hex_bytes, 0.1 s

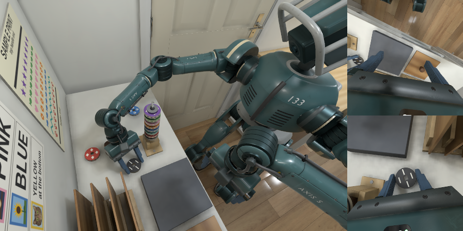R -70 619 247, 40 83 -38, -69 1 -72, 52. L 192 470 152, 0 100 0, 61 0 -79, 110. Base. Camera 637, 10 77 62, 99 -13 0

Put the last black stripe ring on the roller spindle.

8198007CE8008008009A2800800800800800800000800800800
